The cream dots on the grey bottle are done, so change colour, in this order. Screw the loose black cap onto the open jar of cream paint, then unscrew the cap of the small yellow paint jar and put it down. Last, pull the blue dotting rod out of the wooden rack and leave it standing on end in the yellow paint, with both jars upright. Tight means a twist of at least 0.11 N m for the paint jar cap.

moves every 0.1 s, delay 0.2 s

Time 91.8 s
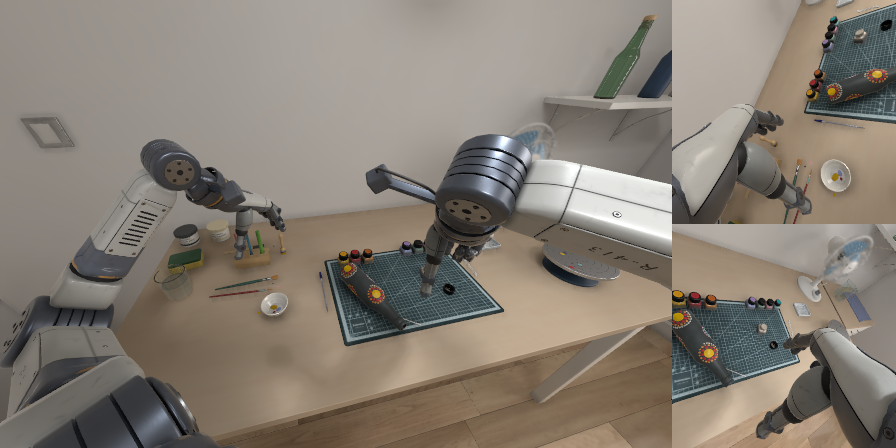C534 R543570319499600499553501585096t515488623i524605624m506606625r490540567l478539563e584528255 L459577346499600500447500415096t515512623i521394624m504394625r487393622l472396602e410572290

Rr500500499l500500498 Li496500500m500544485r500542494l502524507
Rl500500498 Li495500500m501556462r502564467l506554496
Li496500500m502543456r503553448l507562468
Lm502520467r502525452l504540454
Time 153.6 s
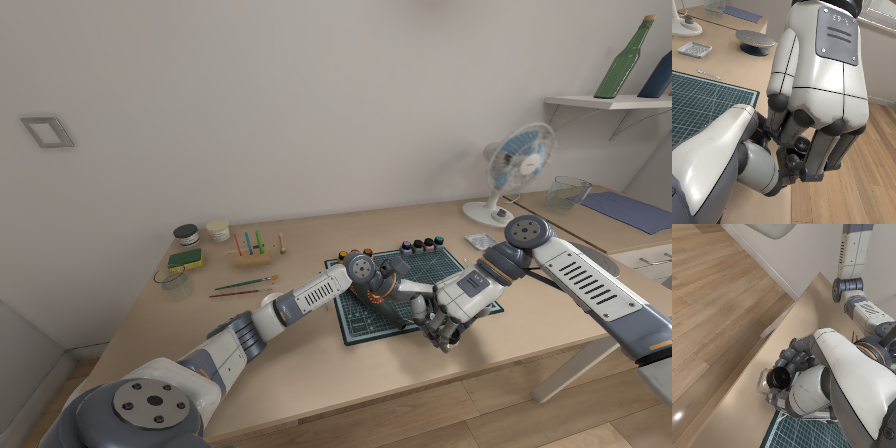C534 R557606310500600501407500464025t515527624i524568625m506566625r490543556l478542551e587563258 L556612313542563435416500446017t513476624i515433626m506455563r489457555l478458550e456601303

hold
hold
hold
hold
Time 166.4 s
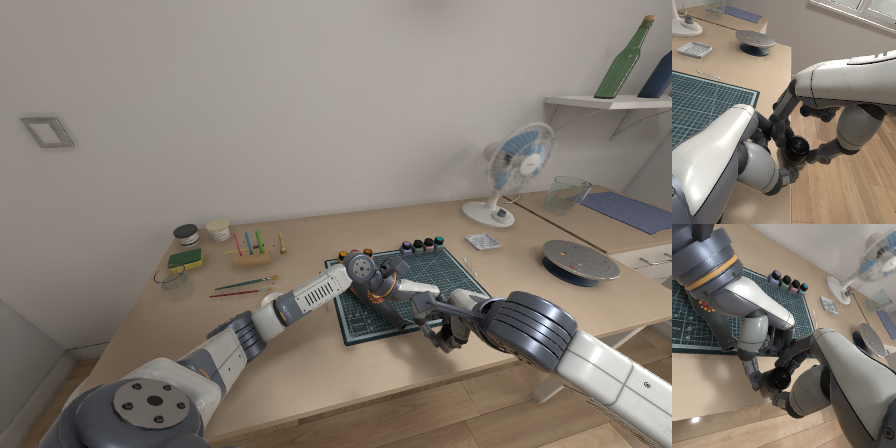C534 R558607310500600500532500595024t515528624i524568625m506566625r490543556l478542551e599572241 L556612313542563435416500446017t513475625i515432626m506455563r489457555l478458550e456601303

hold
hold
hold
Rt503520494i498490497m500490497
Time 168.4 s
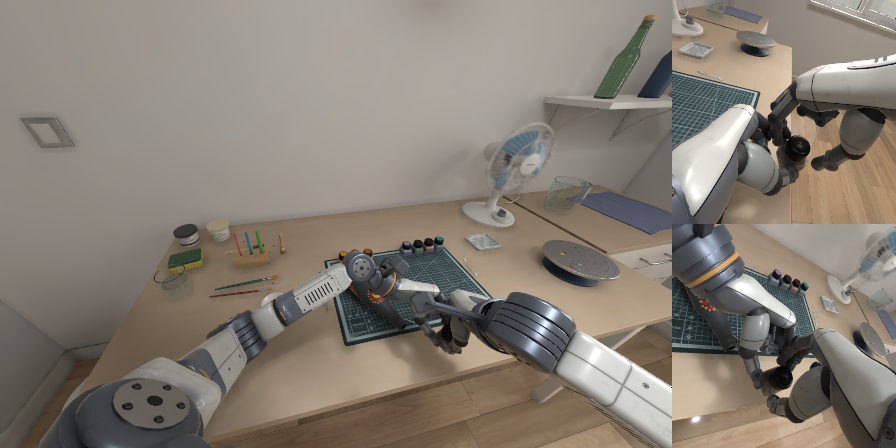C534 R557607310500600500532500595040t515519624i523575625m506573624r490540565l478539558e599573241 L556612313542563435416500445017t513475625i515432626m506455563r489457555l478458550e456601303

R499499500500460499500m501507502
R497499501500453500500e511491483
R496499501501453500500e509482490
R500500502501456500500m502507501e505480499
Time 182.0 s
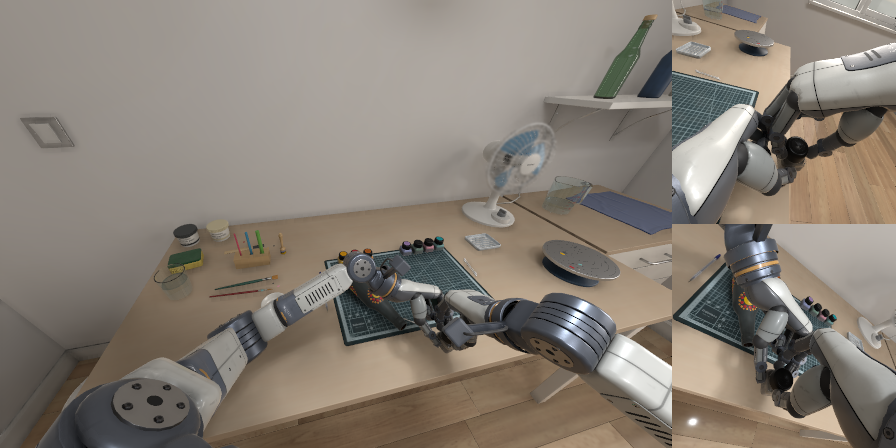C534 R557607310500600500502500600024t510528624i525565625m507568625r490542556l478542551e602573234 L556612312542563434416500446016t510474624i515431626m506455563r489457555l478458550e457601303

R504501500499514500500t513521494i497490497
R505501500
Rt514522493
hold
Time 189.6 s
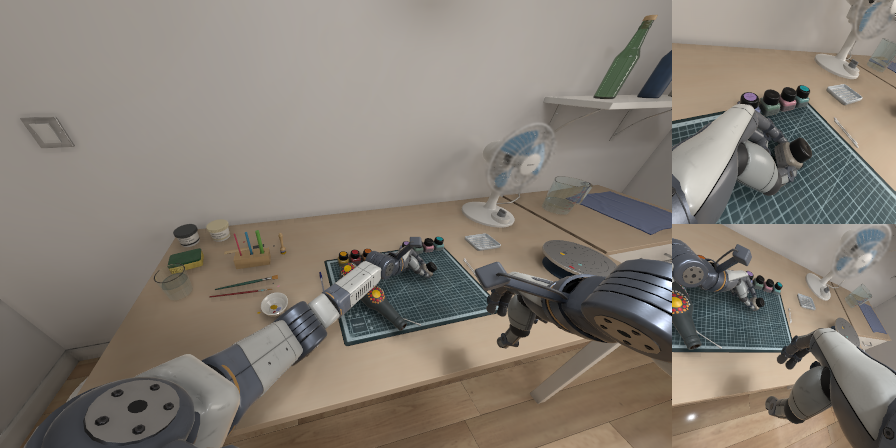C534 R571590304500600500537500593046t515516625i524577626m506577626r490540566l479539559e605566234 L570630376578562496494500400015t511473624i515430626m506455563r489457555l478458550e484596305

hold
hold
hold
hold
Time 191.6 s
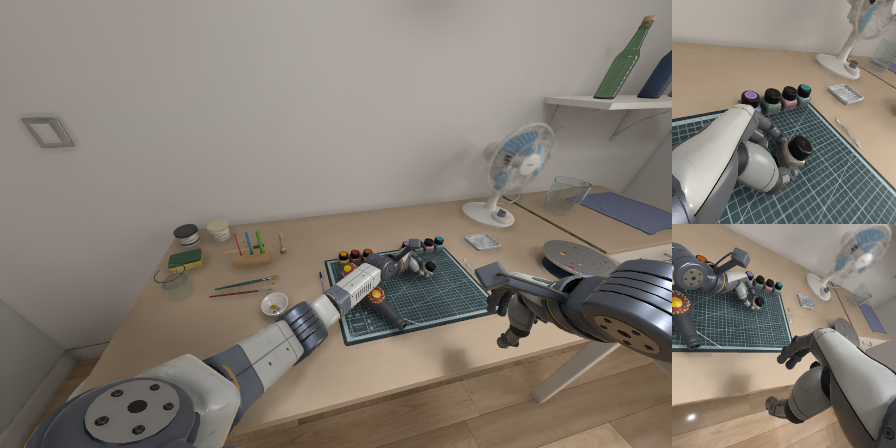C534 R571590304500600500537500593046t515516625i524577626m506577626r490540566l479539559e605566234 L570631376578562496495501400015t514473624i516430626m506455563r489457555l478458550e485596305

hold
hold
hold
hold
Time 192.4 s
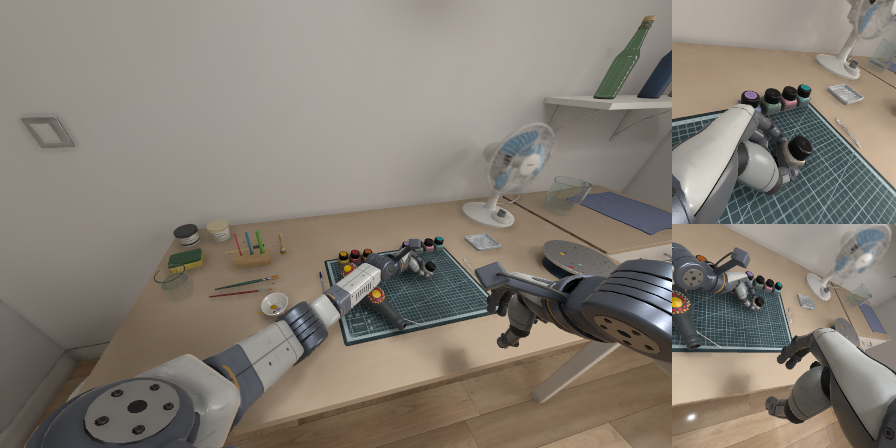C534 R571590304500600500537500593046t515516625i524577626m506577626r490540566l479539559e605566234 L570631376578562496495501400015t514473624i516430626m506455563r489457555l478458550e485596305

hold
hold
hold
hold
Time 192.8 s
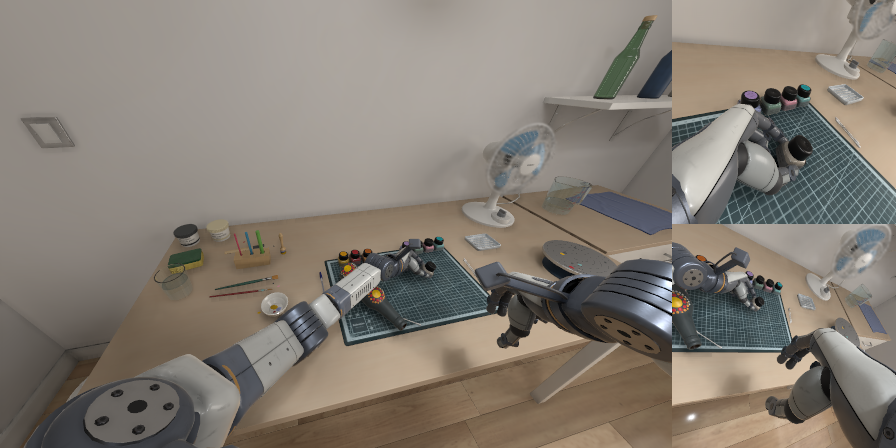C534 R571590304500600500537500593046t515516625i524577626m506577626r490540566l479539559e605566234 L570631376578562496495501400015t514473624i516430626m506455563r489457555l478458550e485596305

Lt504460482
hold
hold
hold
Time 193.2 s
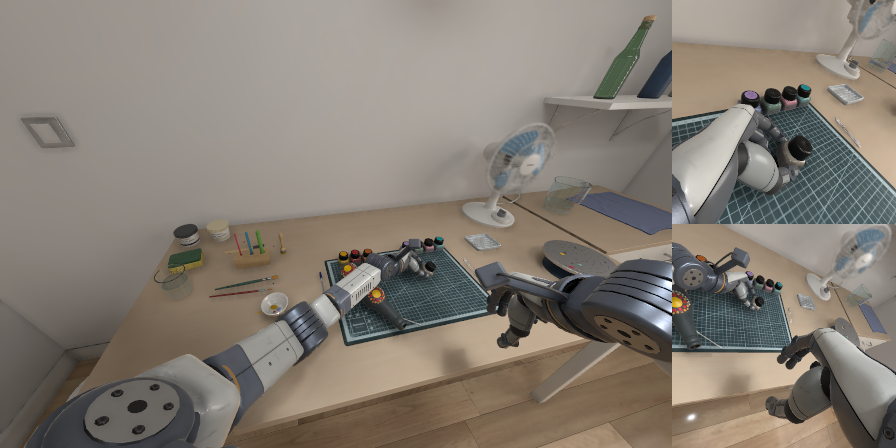C534 R571590304500600500537500593046t515516625i524577626m506577626r490540566l479539559e605566234 L570631376578562496495501400015t514473624i516430626m506455563r489457555l478458550e485596305

hold
hold
hold
hold
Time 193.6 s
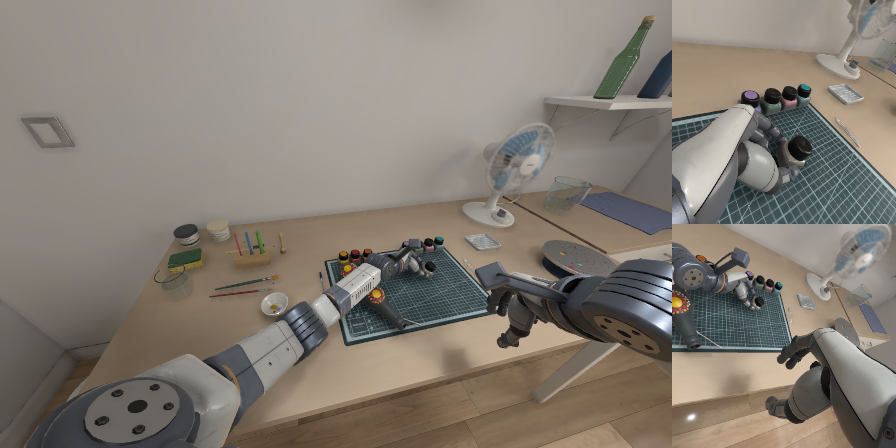C534 R571590304500600500537500593046t515516625i524577626m506577626r490540566l479539559e605566234 L570631376578562496495501400015t514473624i516430626m506455563r489457555l478458550e485596305

hold
hold
hold
hold
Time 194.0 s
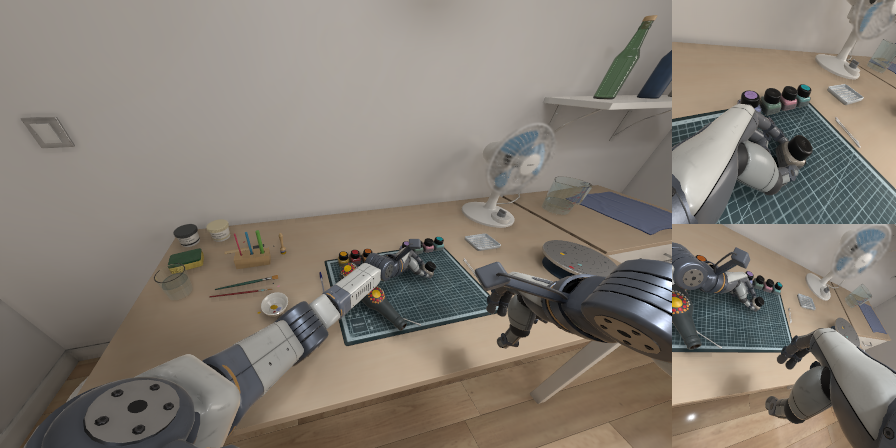C534 R571590304500600500537500593046t515516625i524577626m506577626r490540566l479539559e605566234 L570631376578562496495501400015t514473624i516430626m506455563r489457555l478458550e485596305

hold
hold
hold
hold
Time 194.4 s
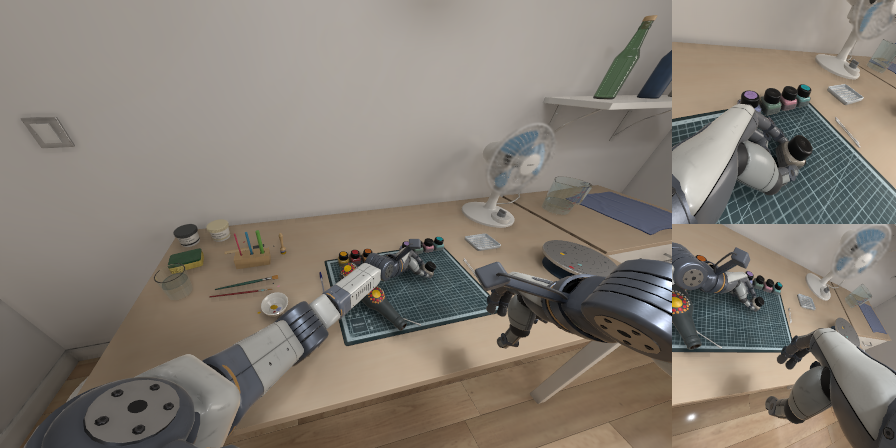C534 R571590304500600500537500593046t515516625i524577626m506577626r490540566l479539559e605566234 L570631376578562496495501400015t514473624i516430626m506455563r489457555l478458550e485596305

hold
hold
hold
hold
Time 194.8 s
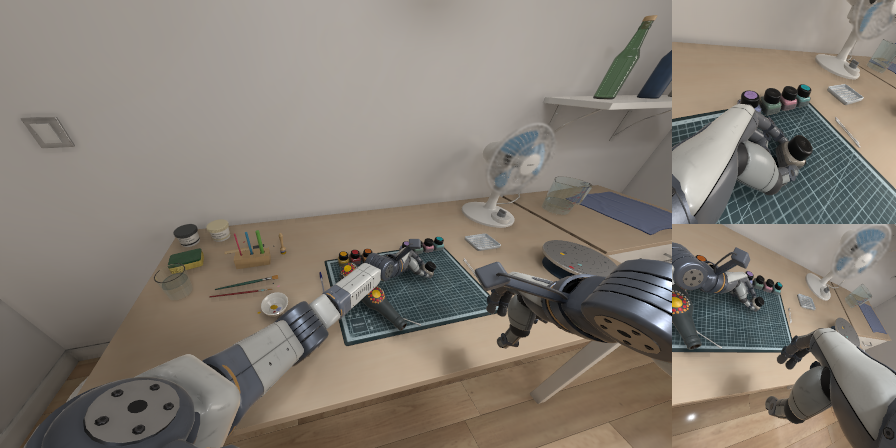C534 R571590304500600500537500593046t515516625i524577626m506577626r490540566l479539559e605566234 L570631376578562496495501400015t514473624i516430626m506455563r489457555l478458550e485596305

hold
hold
hold
hold
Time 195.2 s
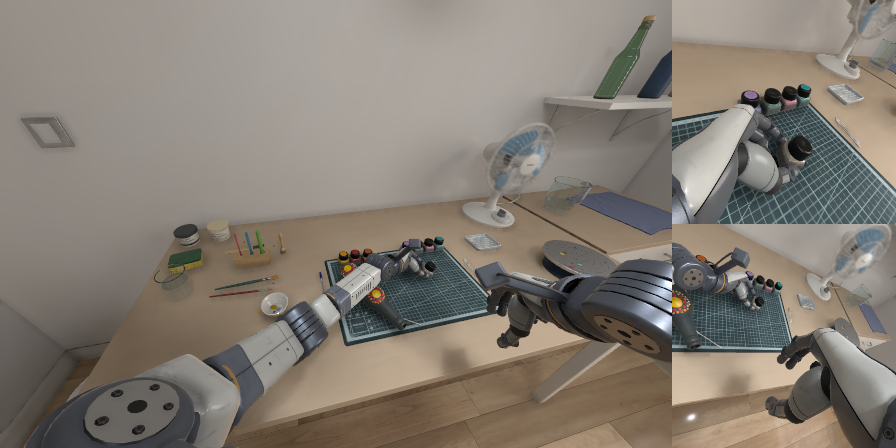C534 R571590304500600500537500593046t515516625i524577626m506577626r490540566l479539559e605566234 L570631376578562496495501400015t514473624i516430626m506455563r489457555l478458550e485596305

hold
hold
hold
hold
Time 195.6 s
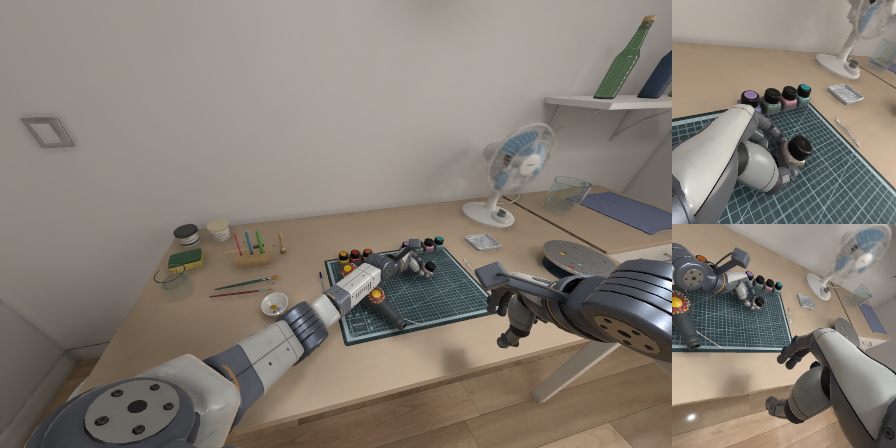C534 R571590304500600500537500593046t515516625i524577626m506577626r490540566l479539559e605566234 L570631376578562496495501400015t514473624i516430626m506455563r489457555l478458550e485596305

hold
hold
hold
hold
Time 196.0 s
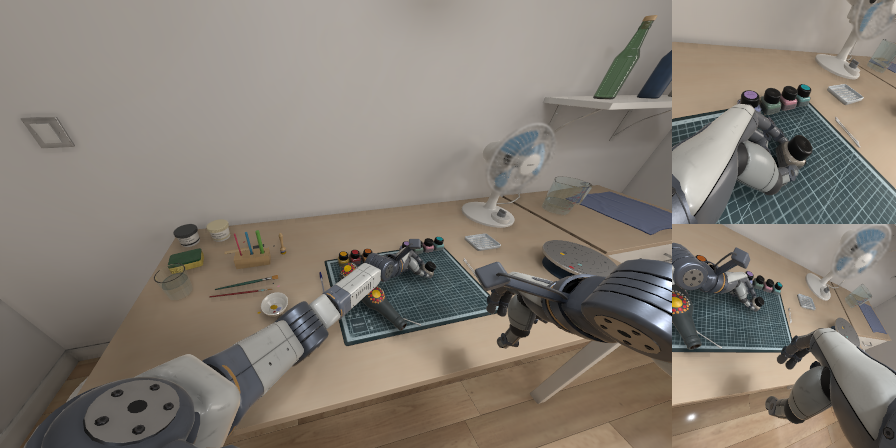C534 R571590304500600500537500593046t515516625i524577626m506577626r490540566l479539559e605566234 L570631376578562496495501400015t514473624i516430626m506455563r489457555l478458550e485596305

hold
hold
hold
hold
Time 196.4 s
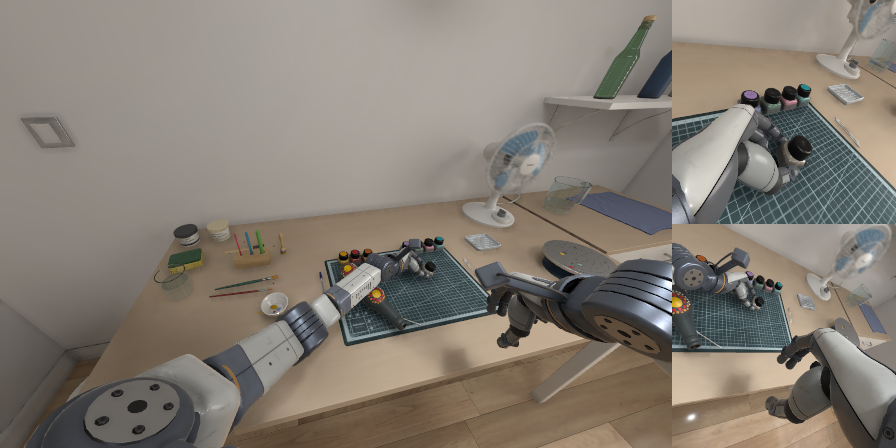C534 R571590304500600500537500593046t515516625i524577626m506577626r490540566l479539559e605566234 L570631376578562496495501400015t514473624i516430626m506455563r489457555l478458550e485596305

hold
hold
hold
hold
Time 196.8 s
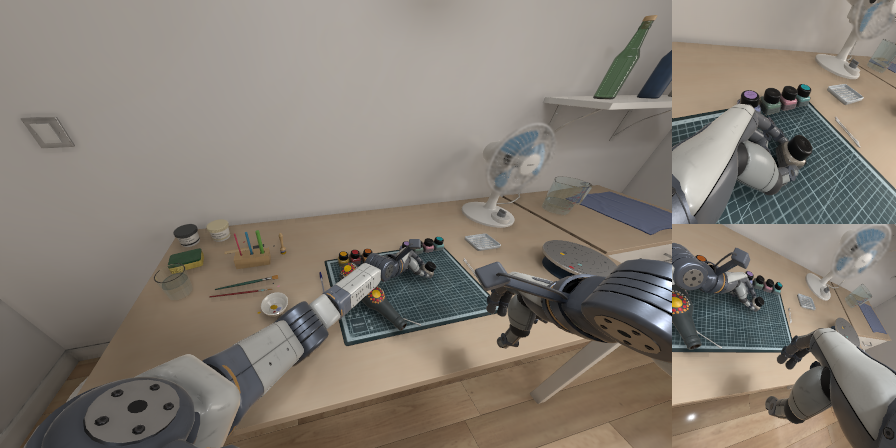C534 R571590304500600500537500593046t515516625i524577626m506577626r490540566l479539559e605566234 L570631376578562496495501400015t514473624i516430626m506455563r489457555l478458550e485596305

hold
hold
hold
hold
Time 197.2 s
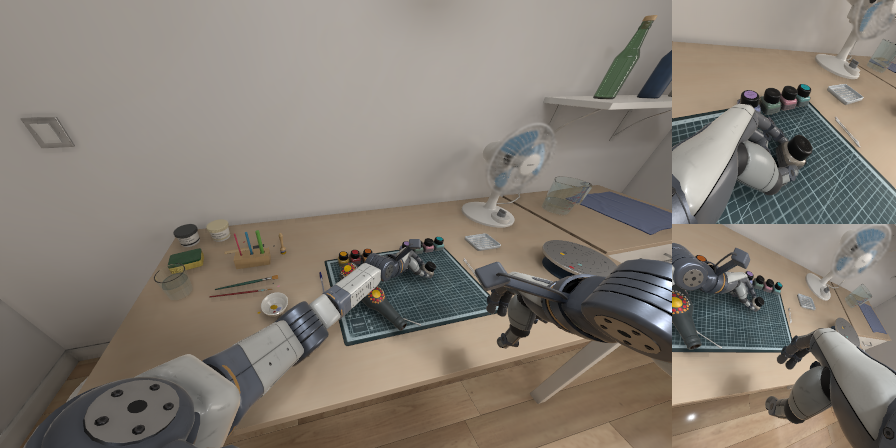C534 R571590304500600500537500593046t515516625i524577626m506577626r490540566l479539559e605566234 L570631376578562496495501400015t514473624i516430626m506455563r489457555l478458550e485596305

hold
hold
hold
Lt503461482
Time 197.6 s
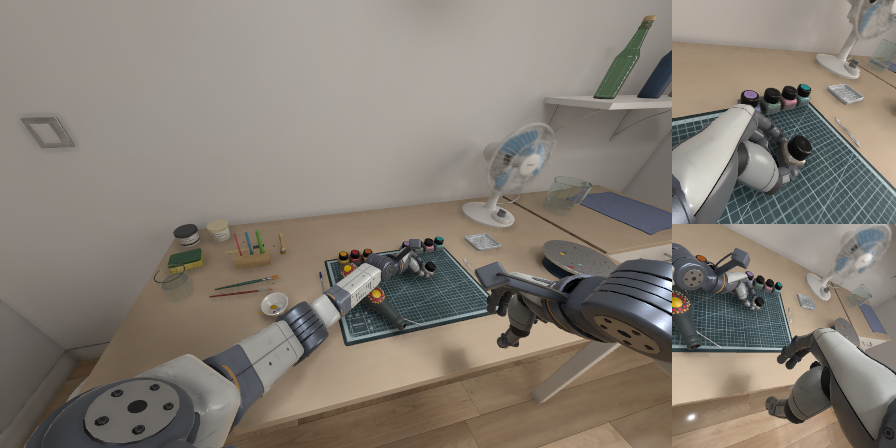C534 R571590304500600500537500593046t515516625i524577626m506577626r490540566l479539559e605566234 L570631376578562496495501400015t514473624i516430626m506455563r489457555l478458550e485596305

hold
hold
hold
L499506499
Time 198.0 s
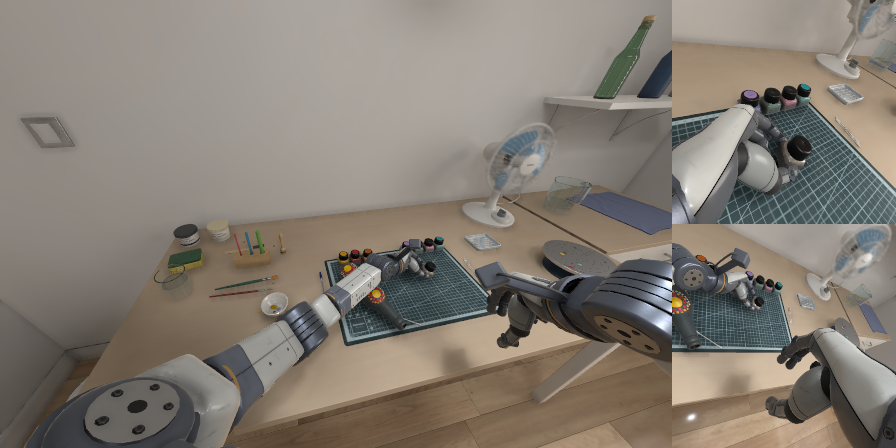C534 R571590304500600500537500593046t515516625i524577626m506577626r490540566l479539559e605566234 L570632376578562496495501400015t513473624i516430626m506455563r489457555l478458550e485596305

hold
hold
hold
hold
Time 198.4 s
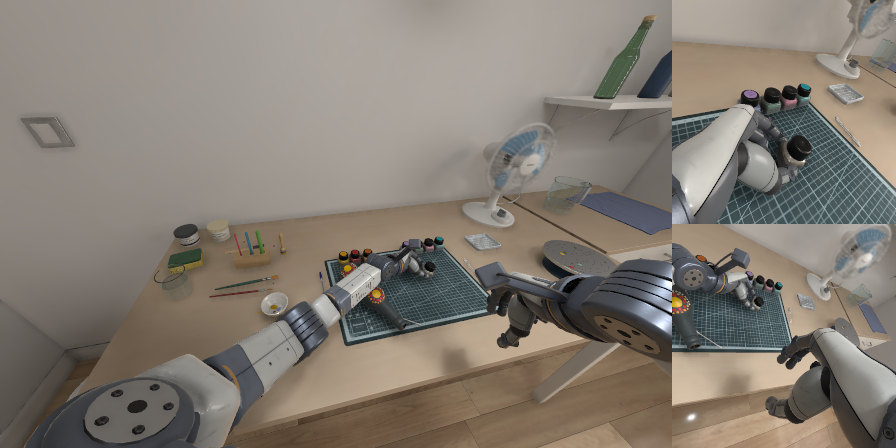C534 R571590304500600500537500593046t515516625i524577626m506577626r490540566l479539559e605566234 L570632376578562496495500400015t513473624i516430626m506455563r489457555l478458550e485596305

hold
hold
hold
hold
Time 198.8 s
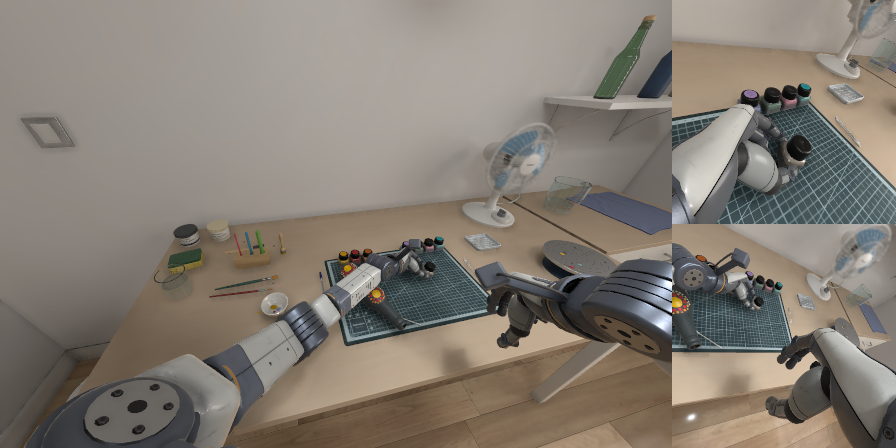C534 R571590304500600500537500593046t515516625i524577626m506577626r490540566l479539559e605566234 L570632376578562496495500400015t513473624i516430626m506455563r489457555l478458550e485596305

hold
hold
hold
hold
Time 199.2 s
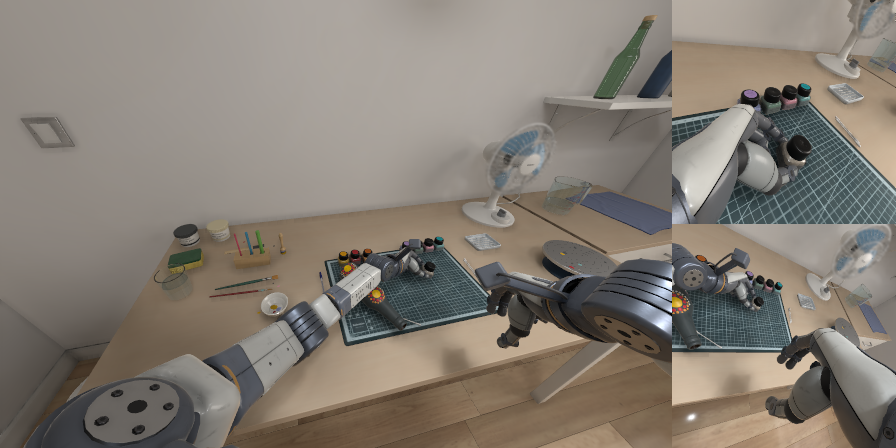C534 R571590304500600500537500593046t515516625i524577626m506577626r490540566l479539559e605566234 L570632376578562496495500400015t513473624i516430626m506455563r489457555l478458550e485596305

hold
hold
hold
hold
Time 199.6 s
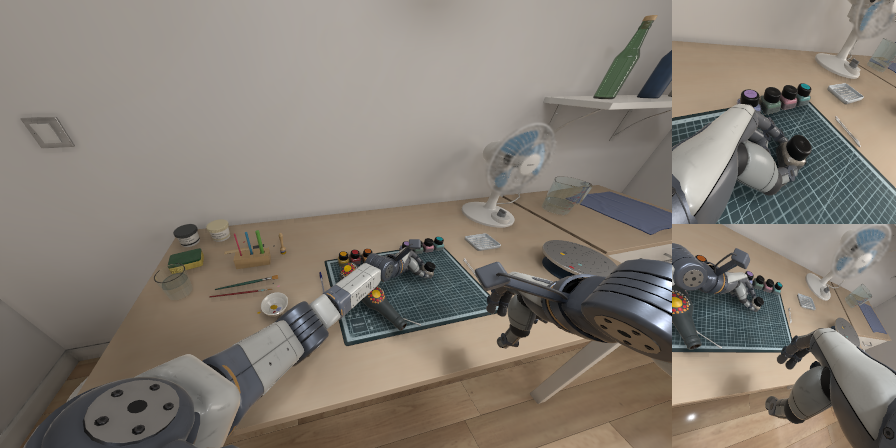C534 R571590304500600500537500593046t515516625i524577626m506577626r490540566l479539559e605566234 L570632376578562496495500400015t513473624i516430626m506455563r489457555l478458550e485596305

hold
hold
hold
hold
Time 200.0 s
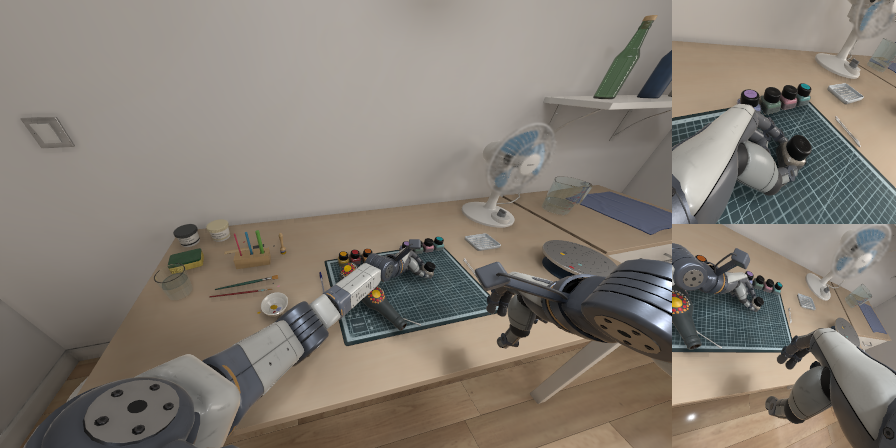C534 R571590304500600500537500593046t515516625i524577626m506577626r490540566l479539559e605566234 L570632376578562496495500400015t513473624i516430626m506455563r489457555l478458550e485596305

hold
hold
Lt504463484i507545479
L499504500t502471489i505538485
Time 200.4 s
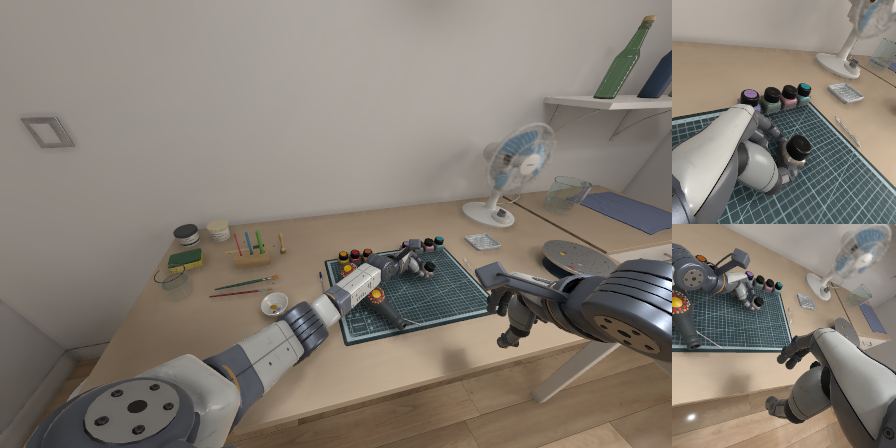C534 R571590304500600500537500593046t515516625i524577626m506577626r490540566l479539559e605566234 L570632376578562496495500400015t513473624i516430626m506455563r489457555l478458550e485596305

L498503501t501478493i504531490
L497503501t501482495i503526492
Lt501484496i501522494
L497503500t501486497i500518496
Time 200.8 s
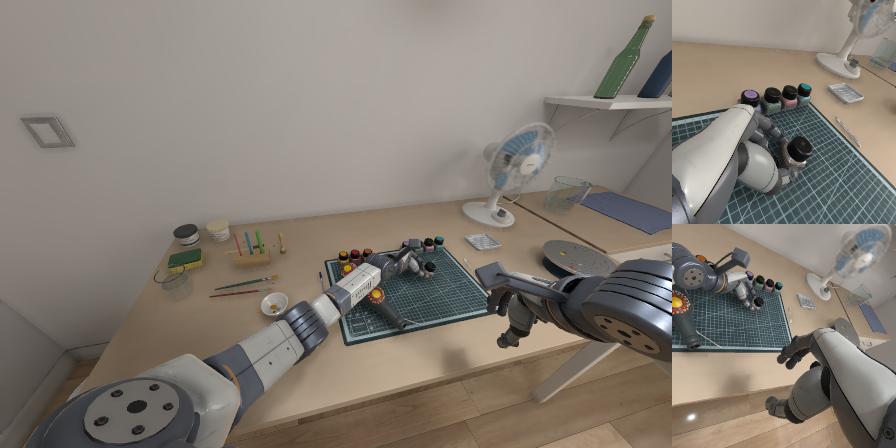C534 R571590304500600500537500593046t515516625i524577626m506577626r490540566l479539559e604566234 L570632376578562496495500400017t513475624i517431627m506455563r489457555l478458550e485596305

L497504500t500487497i500516496
Lt500487498i501515497
Lt500488498i501514497
Li502513497r500500501l500500501
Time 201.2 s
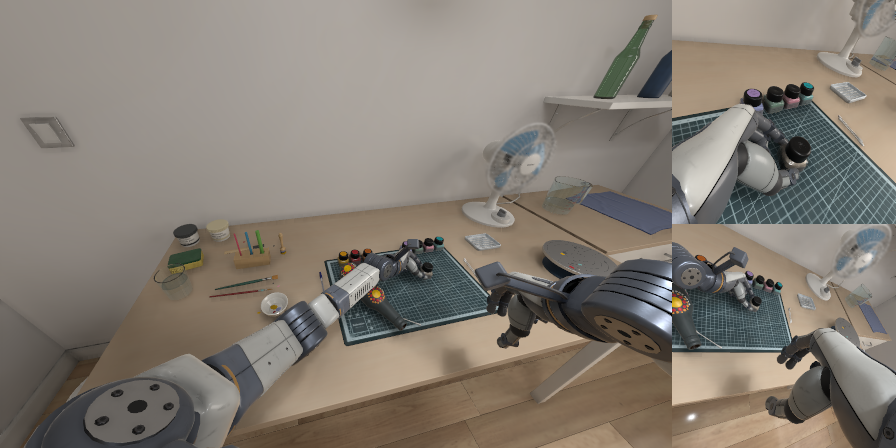C534 R571590304500600500537500593046t515516625i524577626m506577626r490540566l479539559e604566234 L569633376578563496495500400018t513477625i515432627m506455563r489457555l478458550e484596305

Lt500489498m500500501r500501501
hold
Li501512497m500501502r500501501l501501501
Lr500500501
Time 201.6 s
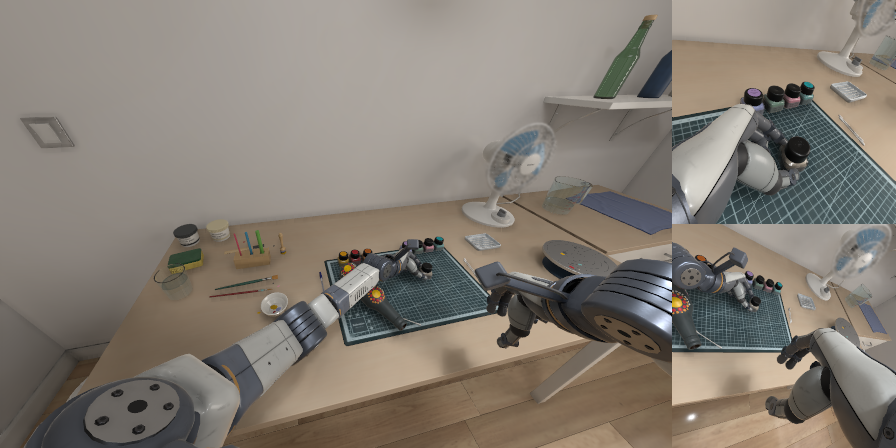C534 R571590304500600500537500593046t515516625i524577626m506577626r490540566l479539559e604566234 L569633376578563496495500400019t513477625i515432627m506455563r490457556l478458551e484596305

Lt500489498l501501501
hold
Lm500500501r500500501
Ll500500501
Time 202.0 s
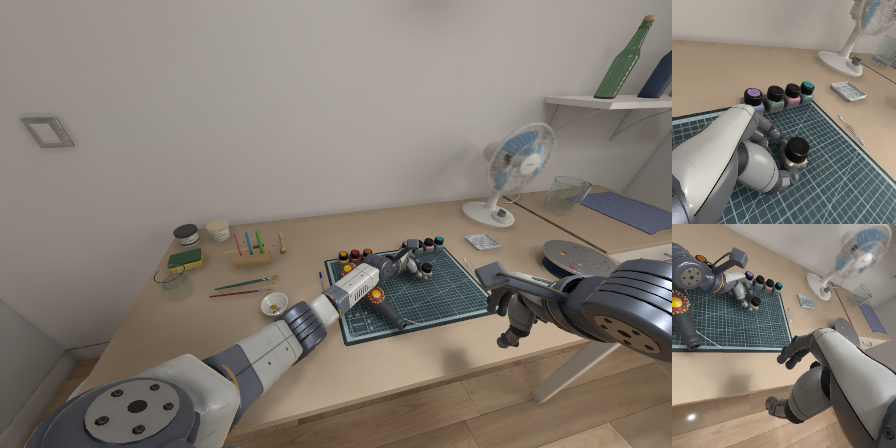C534 R571590304500600500537500593046t515516625i524577626m506577626r490540566l479539559e604566234 L569633376578563496495500400018t513477625i515432627m506456564r490458557l478459552e484596305

hold
Lm500500501
hold
hold
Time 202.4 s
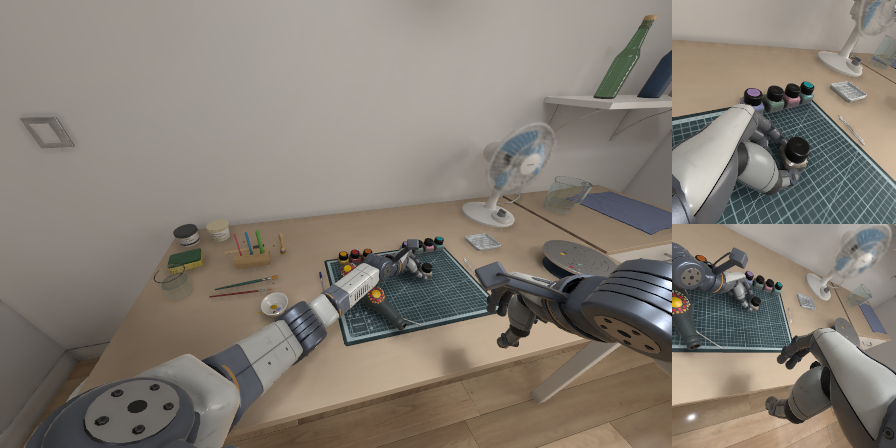C534 R571590304500600500537500593046t515516625i524577626m506577626r490540566l479539559e604566234 L569633376578563496494500400018t513477625i515432627m506456565r490458558l478459553e484596305

hold
hold
hold
hold
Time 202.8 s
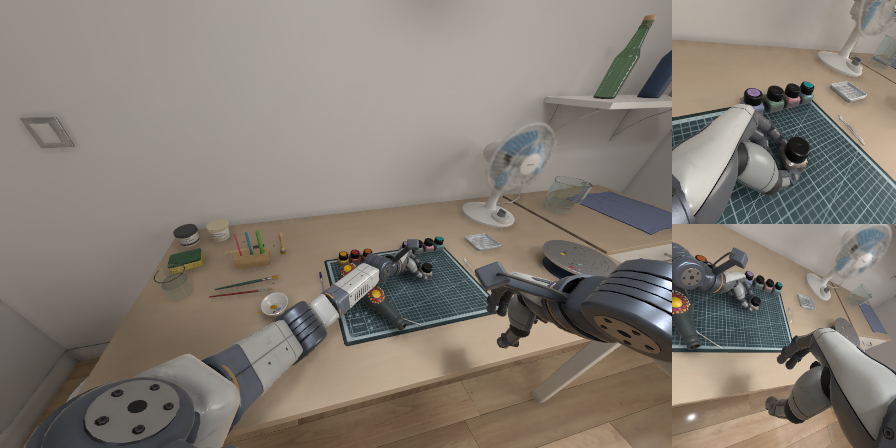C534 R571590304500600500537500593046t515516625i524577626m506577626r490540566l479539559e604566234 L569633376578563496494500400018t513477625i515432627m507456566r490458558l478459553e484596305

hold
hold
hold
hold
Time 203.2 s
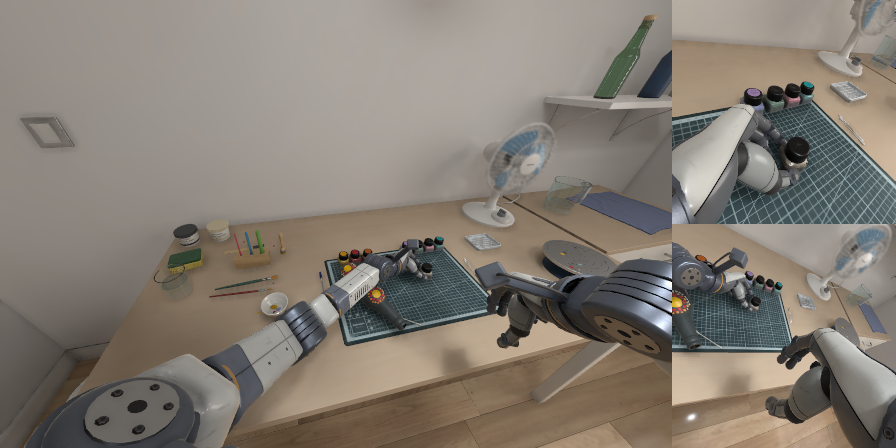C534 R571590304500600500537500593046t515516625i524577626m506577626r490540566l479539559e604566234 L569633376578563496494500400018t513477625i515432627m507456566r490458558l478459553e484596305

hold
hold
hold
hold
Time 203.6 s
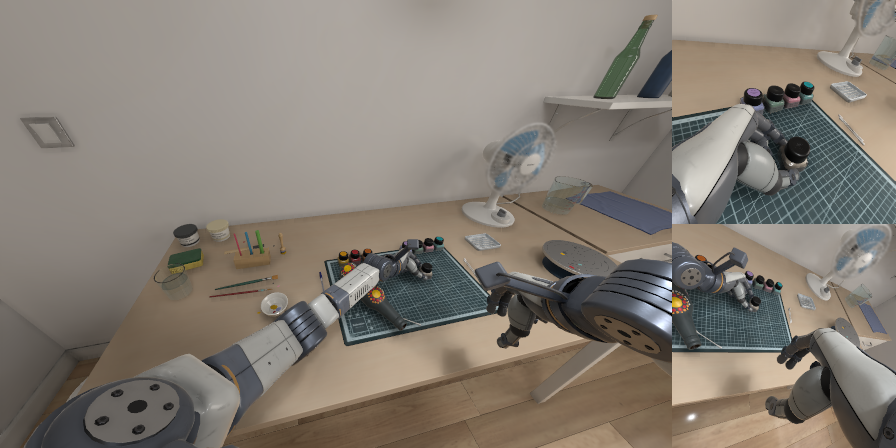C534 R571590304500600500537500593046t515516625i524577626m506577626r490540566l479539559e604566234 L569633376578563496494500400018t513477625i515432627m507456566r490458558l478459553e484596305

hold
hold
hold
hold
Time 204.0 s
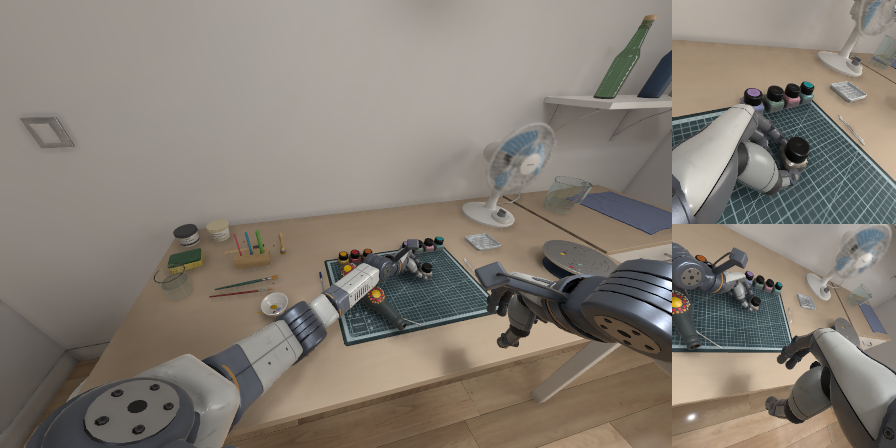C534 R571590304500600500537500593046t515516625i524577626m506577626r490540566l479539559e604566234 L569633376578563496494500400018t513477625i515432627m507456566r490458558l478459553e484596305

hold
hold
hold
hold
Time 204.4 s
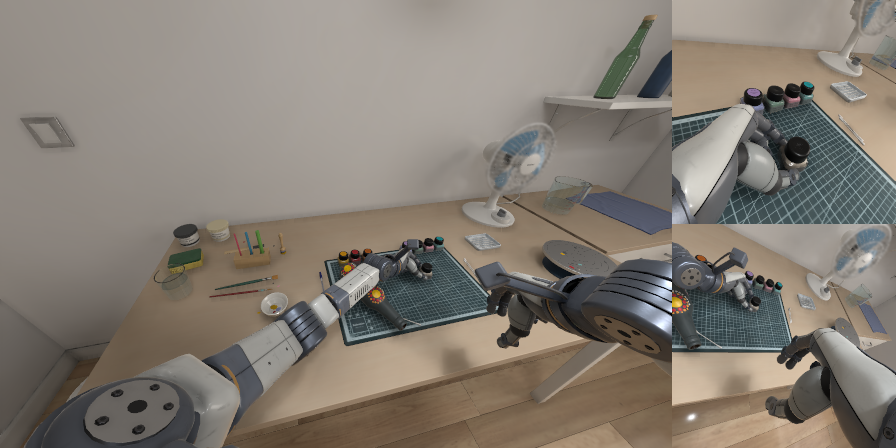C534 R571590304500600500537500593046t515516625i524577626m506577626r490540566l479539559e604566234 L569633376578563496494500400018t513477625i515432627m507456566r490458558l478459553e484596305

hold
hold
hold
hold
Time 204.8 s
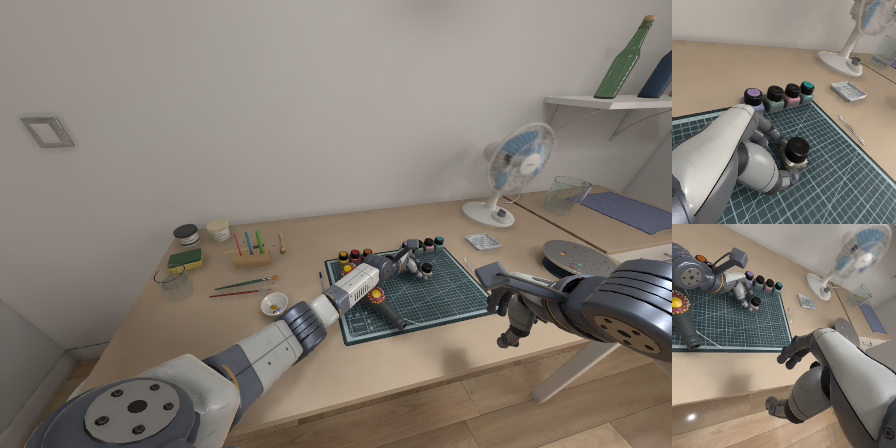C534 R571590304500600500537500593046t515516625i524577626m506577626r490540566l479539559e604566234 L569633376578563496494500400018t513477625i515433627m507456566r490458558l478459553e484596305

hold
hold
Lt501490498i502510498
Lt501496499i501504499
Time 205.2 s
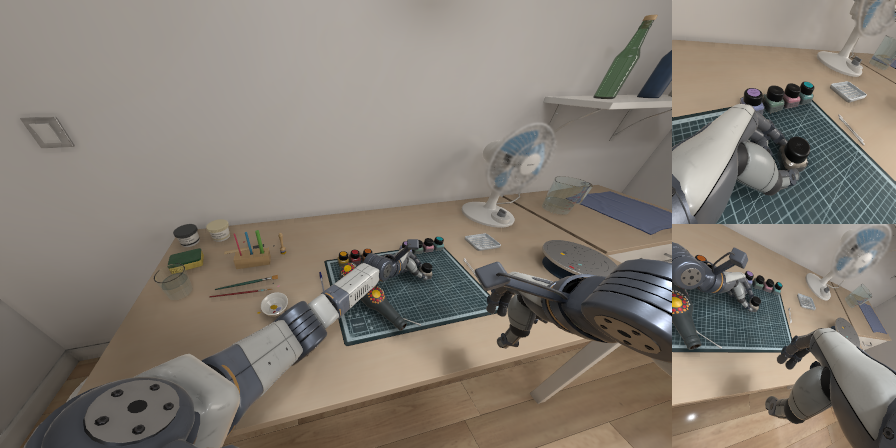C534 R571590304500600500537500593046t515516625i524577626m506577626r490540566l479539559e604566234 L569633376578563496494500400018t513477625i515433627m507456566r490458558l478459553e484596305

Lt500501500i500499500
Lt500503500i499498500
Lt499504500i499496500
Lt501511499i500487498m500500502r500500502l500500502
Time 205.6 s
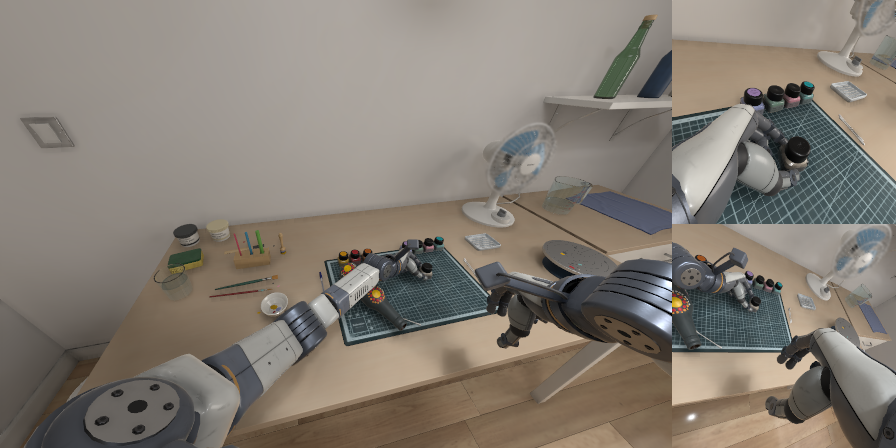C534 R571590304500600500537500593046t515516625i524577626m506577626r490540566l479539559e604566234 L569633376578563496494500400020t513479625i515431627m507456566r490458558l478459553e484596305

Li500487498l501501504
Lt502505500i501491499m500500506r500503504
Li500498500m500500506r500502504l501501504
Lt501498500m500500505r500501504
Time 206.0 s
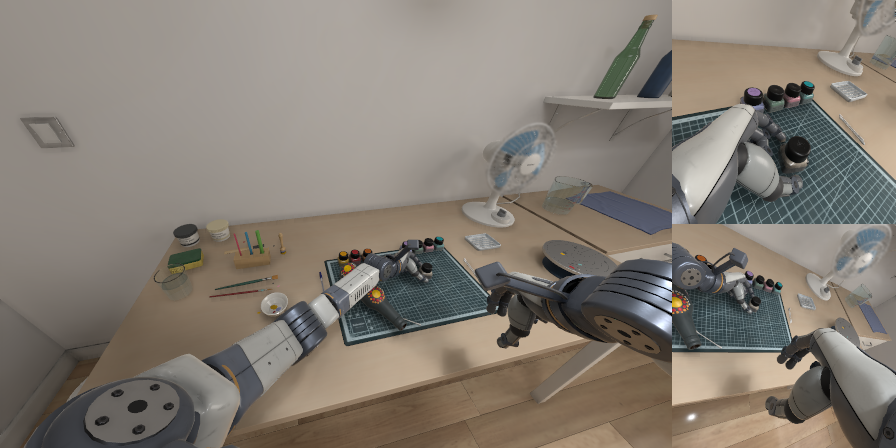C534 R571590304500600500537500593046t515516625i524577626m506577626r490540566l479539559e604566234 L569633376578563496494500400036t514488624i515419625m506456568r490458560l478460556e484596305

L500500500m500500503r500500502
Li500501500r500500502l500500501
Lr500500502l500500501
hold
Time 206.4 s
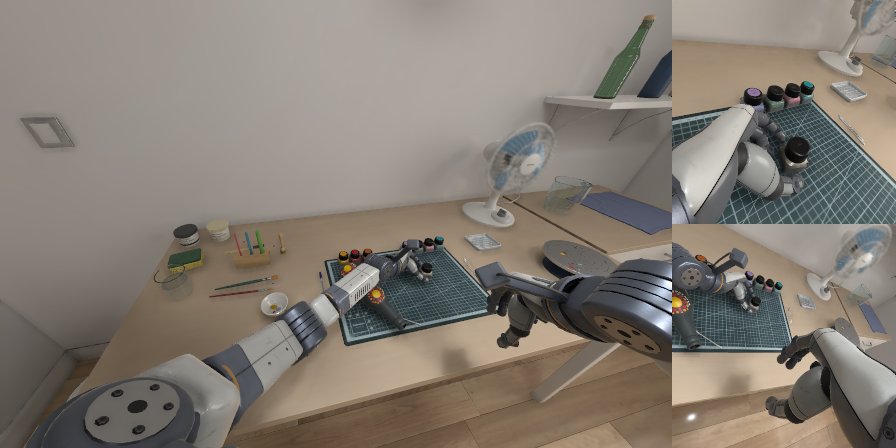C534 R571590304500600500537500593046t515516625i524577626m506577626r490540566l479539559e604566234 L569633376578563496494500400034t515487624i515419625m506456574r490460564l479461559e484596305

hold
L499499500
L497497500
L494493500
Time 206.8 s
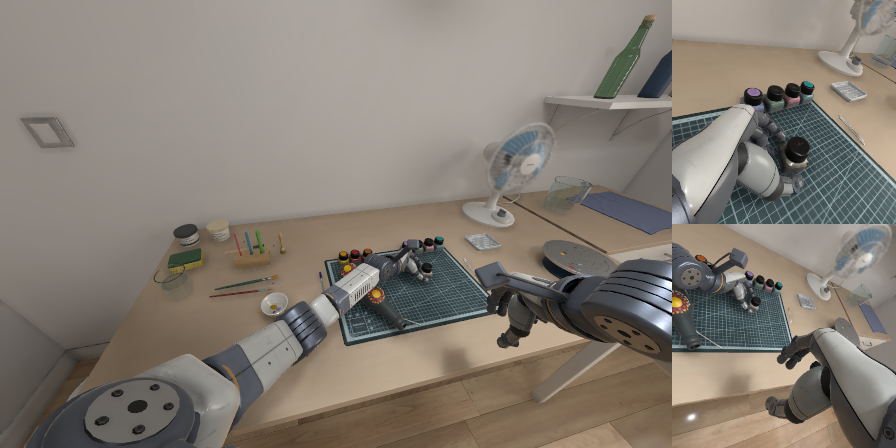C534 R571590304500600500537500593046t515516625i524577626m506577626r490540566l479539559e604566234 L569633376578563496494500400034t515487624i515419625m506456574r490460566l478461560e484596305

L490487500
L486479501
L484472501
L481468501e478498506
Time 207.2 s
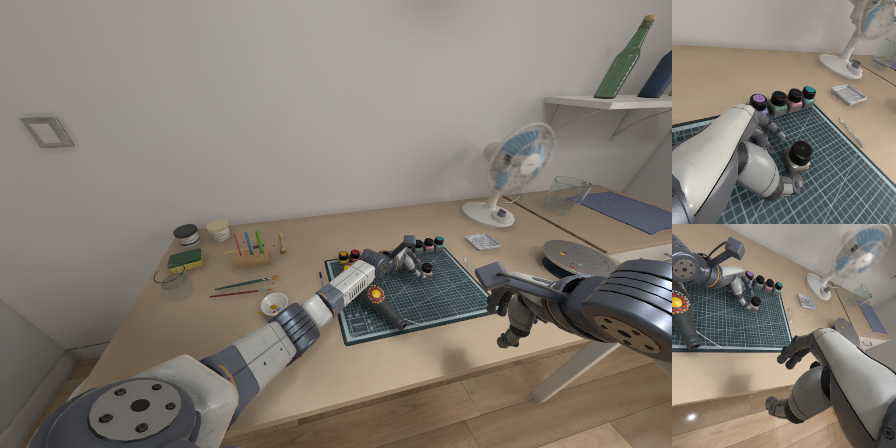C534 R571590304500600500537500593046t515516625i524577626m506577626r490540566l479539559e604566234 L565629376578563496495500400034t515487624i515419625m506456574r490460566l478461560e481597305

L478470501500499500500e477497506
L471477503500497500500
L462487505500496500500
L454494507500495500500
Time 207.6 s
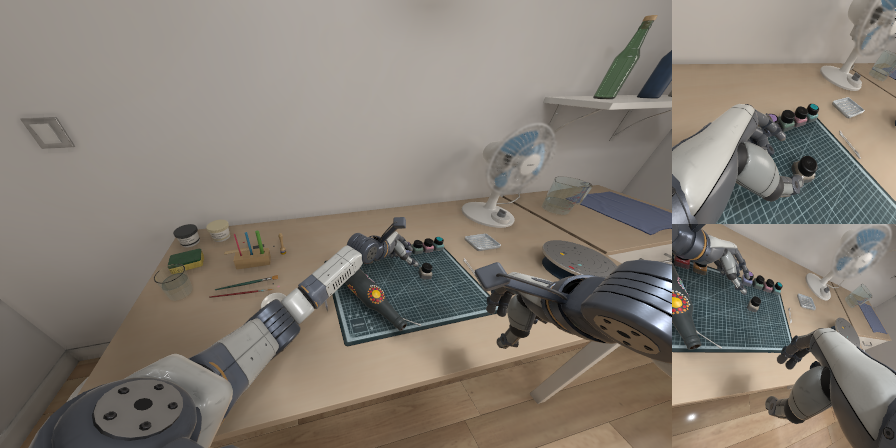C534 R571590304500600500537500593046t515516625i524577626m506577626r490540566l479539559e604566234 L556615377578563497497500400034t515487624i515419625m506456574r490460566l478461560e471598306

L449498508500494500500
L448499508499493500500
L450499507499493500500
L448500508500493500500
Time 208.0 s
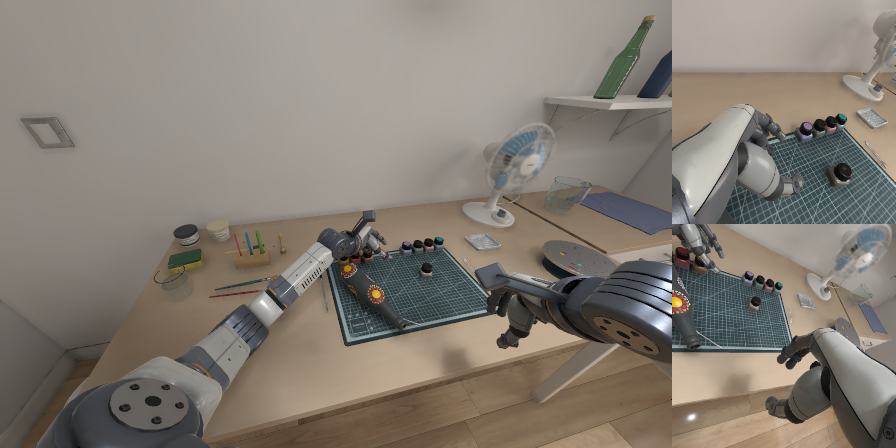C534 R571590304500600500537500593046t515516625i524577626m506577626r490540566l479539559e604566234 L535613380577563504506500400034t515487624i515419625m506456574r490460566l478461560e457599305

L448500508500493500500
L451501507500494500500
L453503507500494500500
L462509505500495500500e476494490
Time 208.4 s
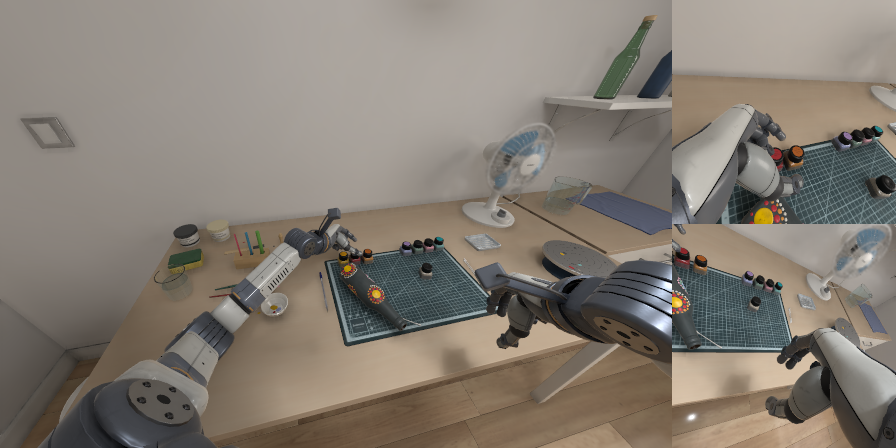C534 R573588303500600500538500592046t515516625i524577626m506577626r490540566l479539559e606565232 L515611383577563512516500401034t515487624i515419625m506456574r490460566l478461560e445597300

L471516503500497500500
L482517501
L491514500
L496509500
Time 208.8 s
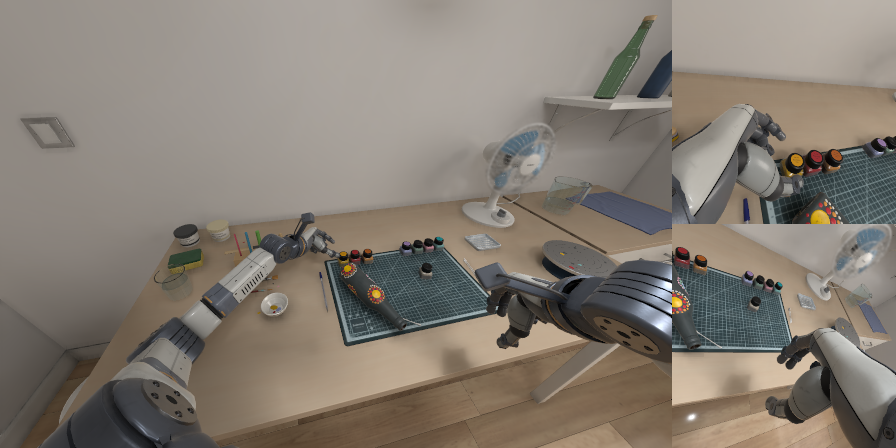C534 R571590304500600500537500593046t515516625i524577626m506577626r490540566l479539559e605566234 L497618385576563517523500403034t515487624i515419625m506456574r490460566l478461560e432596296

hold
hold
hold
hold
